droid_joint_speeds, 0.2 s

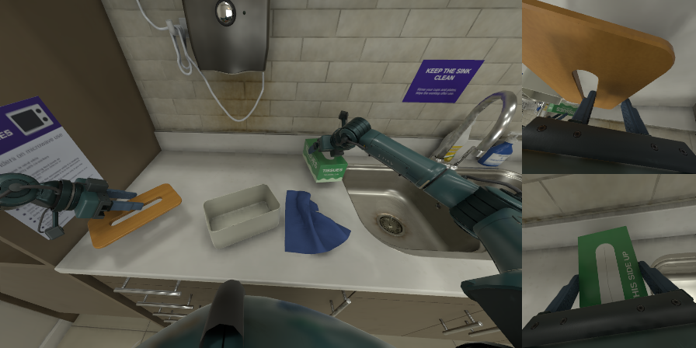R joints 60 49 -55 83 -134 61 34, 660 -349 122, 69 -5 -72, -6 -100 2, 101. L joints 73 78 -84 103 -68 42 139, 497 298 113, 43 -56 -70, 79 61 0, 46. Torso joints 458. Base. Head -9 40. Camera 113 -13 495, 76 -11 -64, -15 -99 0

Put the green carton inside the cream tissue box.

[-0.02, 0.17, 0.05, 0.43, 0.50, -0.06, -0.54, 0.10, 0.00, 0.00, 0.00, 0.00, 0.00, 0.00, 0.00, 0.65, 0.000, 0.000, 0.000, 0.00, 0.00, 0.00]
